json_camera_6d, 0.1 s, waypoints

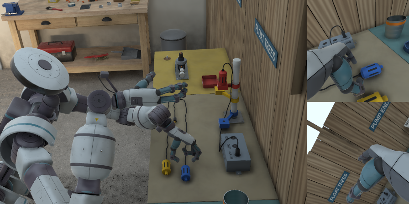R 48 -73 1309, 65 -46 60, 76 35 -55, 119, tips 21 -14 152, 30 130 154, 6 130 155. L 151 278 1737, 4 97 23, -100 3 7, 34, tips 23 -21 138, 23 -96 140, 9 -54 93. Base. Camera 1211, -7 -85 -53
{"right": {"position": [0.048, -0.073, 1.309], "rotation": [-0.044, -0.815, -0.578, 0.757, 0.350, -0.552], "gripper": 0.119, "thumb": [0.021, -0.014, 0.152], "index": [0.030, 0.130, 0.154], "middle": [0.006, 0.130, 0.155]}, "left": {"position": [0.151, 0.278, 1.737], "rotation": [-0.066, 0.231, -0.971, -0.997, 0.028, 0.075], "gripper": 0.034, "thumb": [0.023, -0.021, 0.138], "index": [0.023, -0.096, 0.140], "middle": [0.009, -0.054, 0.093]}, "base": [0.000, 0.000, 0.000]}

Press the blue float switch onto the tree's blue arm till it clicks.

{"right": {"position": [0.048, -0.073, 1.309], "rotation": [-0.044, -0.815, -0.578, 0.757, 0.350, -0.551], "gripper": 0.119, "thumb": [0.021, -0.014, 0.152], "index": [0.030, 0.130, 0.154], "middle": [0.006, 0.130, 0.155]}, "left": {"position": [0.153, 0.306, 1.733], "rotation": [-0.074, 0.234, -0.969, -0.996, 0.025, 0.082], "gripper": 0.034, "thumb": [0.023, -0.020, 0.138], "index": [0.023, -0.096, 0.140], "middle": [0.009, -0.054, 0.092]}, "base": [0.000, -0.001, 0.000]}
